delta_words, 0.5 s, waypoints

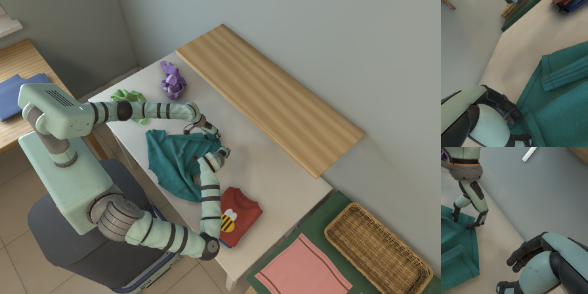R 12 1159 634, 3 99 14, 56 -14 82, 24, tips 13 21 104, 18 58 105, 4 58 106. L -41 1255 798, 0 100 0, -99 0 16, 24, tips 13 -21 104, 17 -58 105, 4 -58 105. Base. Camera 1276, 0 86 51, 100 0 0

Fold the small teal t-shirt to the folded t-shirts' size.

R right 0 tipaway 0t500500500i500501500m500500500 L down 5 open 1t500500500i500499500m500500500 B500500500
